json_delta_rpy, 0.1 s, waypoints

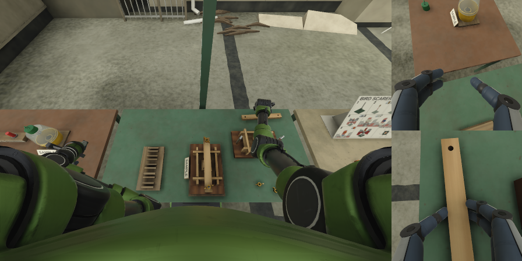R 676 -489 20, -3 -42 -91, -100 -4 5, 30, tips 0 -22 144, 12 25 147, -12 25 146. L 301 558 243, 16 51 -85, 95 -31 0, 50, tips 0 34 145, 12 -33 146, -12 -33 147. Base. Head 0 62. Camera 97 0 875, 47 0 -88, 0 -100 0

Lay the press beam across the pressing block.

{"right": {"position": {"x": -8.0, "y": 2.9, "z": 29.9}, "rotation": {"roll": 0.0, "pitch": -0.3, "yaw": -0.5}, "grip": 0.13, "thumb": {"thumb_x": 0.0, "thumb_y": 18.9, "thumb_z": -7.0}, "index": {"index_x": 0.0, "index_y": -18.1, "index_z": -6.1}, "middle": {"middle_x": 0.0, "middle_y": -17.2, "middle_z": -5.0}}, "left": {"position": {"x": 0.0, "y": -0.6, "z": 0.3}, "rotation": {"roll": 0.0, "pitch": 0.0, "yaw": -0.5}, "grip": 0.40, "thumb": {"thumb_x": 0.0, "thumb_y": -0.7, "thumb_z": -0.1}, "index": {"index_x": 0.0, "index_y": 0.3, "index_z": -0.1}, "middle": {"middle_x": 0.0, "middle_y": 0.6, "middle_z": -0.1}}, "base": {"forward": -0.1, "left": -0.1, "turn_left": 0.0}, "head": {"pan": -0.5, "tilt": -0.1}}
